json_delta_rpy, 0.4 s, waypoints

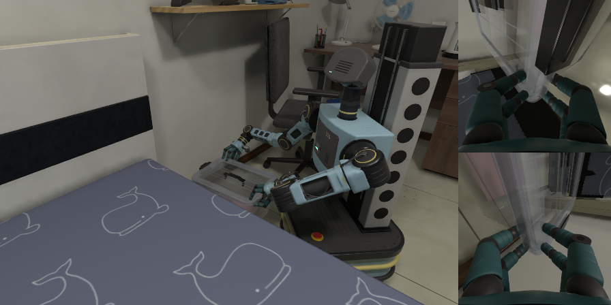R 451 -548 -19, 67 46 -58, 46 35 81, 23, tips 18 -21 130, 19 19 130, -19 18 130, -19 -18 131. L 344 -160 -20, 72 -29 -63, -57 28 -78, 26, tips 18 22 130, 19 -20 130, -19 -18 130, -19 19 131. Camera 546 945 833, -6 -88 -47, -100 7 0

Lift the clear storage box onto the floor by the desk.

{"right": {"position": {"x": -2.2, "y": -3.8, "z": -2.0}, "rotation": {"roll": -0.4, "pitch": 1.0, "yaw": -1.1}, "grip": 0.31, "thumb": {"thumb_x": 0.3, "thumb_y": -8.7, "thumb_z": 0.6}, "index": {"index_x": 0.0, "index_y": 8.9, "index_z": 0.5}, "middle": {"middle_x": 0.0, "middle_y": 9.2, "middle_z": 0.6}, "ring": {"ring_x": 0.0, "ring_y": -10.1, "ring_z": 0.5}}, "left": {"position": {"x": -3.6, "y": 4.4, "z": 0.0}, "rotation": {"roll": 0.9, "pitch": 1.2, "yaw": -0.6}, "grip": 0.33, "thumb": {"thumb_x": -0.1, "thumb_y": 8.7, "thumb_z": 0.4}, "index": {"index_x": 0.0, "index_y": -8.5, "index_z": 0.4}, "middle": {"middle_x": 0.0, "middle_y": -9.6, "middle_z": 0.2}, "ring": {"ring_x": 0.0, "ring_y": 9.9, "ring_z": 0.0}}}
